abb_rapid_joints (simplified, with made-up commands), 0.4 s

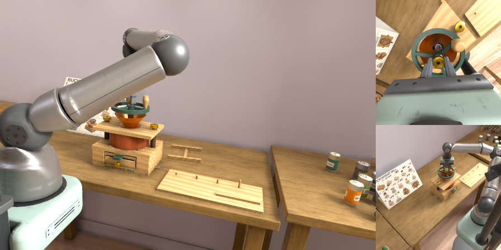R joints 70 61 102 108 -58 91 -94, 479 -78 265, 0 1 -100, -70 -71 -1, 28. Torso joints 518. Base. Camera -475 -470 499, 94 16 -30, 20 -98 10
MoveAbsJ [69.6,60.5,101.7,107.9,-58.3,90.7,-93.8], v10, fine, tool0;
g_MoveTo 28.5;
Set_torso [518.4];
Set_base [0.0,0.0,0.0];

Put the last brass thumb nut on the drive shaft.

MoveAbsJ [71.4,51.4,95.5,108.1,-51.6,82.6,-49.9], v100, fine, tool0;
g_MoveTo 1.4;
